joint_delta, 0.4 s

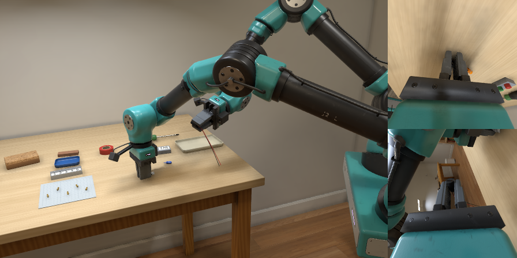R joints -4 41 107 106 41 97, 619 0 170, 49 82 -29, 12 -39 -91, 12. L joints -13 67 65 -24 55 78, 783 86 14, 0 0 -100, 76 -65 0, 9. Camera 299 997 535, 30 -89 -34, -95 -31 -3

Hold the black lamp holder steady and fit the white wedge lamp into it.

R498499500502499501488 L494473493544533442492
